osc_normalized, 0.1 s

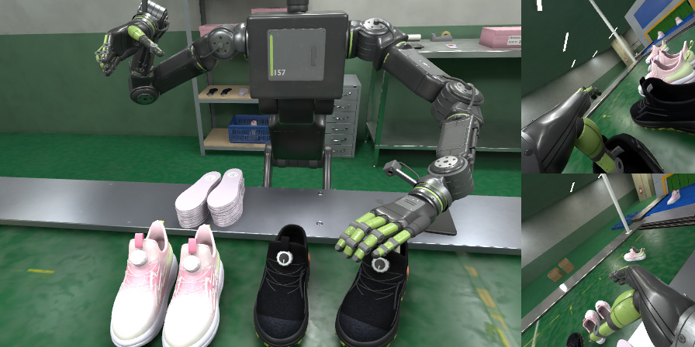R 395 -347 395, 72 56 -40, 60 -80 -5, 96, tips 15 -12 123, 21 106 124, 4 106 125, -13 107 122, -28 104 102. L 676 144 103, 38 -42 -82, -56 60 -57, 96, tips 15 36 107, 21 -130 107, 4 -130 108, -13 -131 104, -30 -122 87. Camera 1147 40 513, -88 -13 -46, -13 99 -3

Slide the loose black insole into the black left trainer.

[-0.003, 0.001, 0.001, 0.000, 0.000, 0.000, -1.00, 0.000, 0.000, 0.000, 0.000, 0.000, 0.000, 0.000, 0.000, 0.000, 0.000, 0.000, 0.000, 0.000, 0.000, 0.000, 0.000, -0.001, -0.016, 0.000, 0.000, 0.000, -1.00, 0.000, 0.000, 0.000, 0.000, 0.000, 0.000, 0.000, 0.000, 0.000, 0.000, 0.000, 0.000, 0.000, 0.000, 0.000]
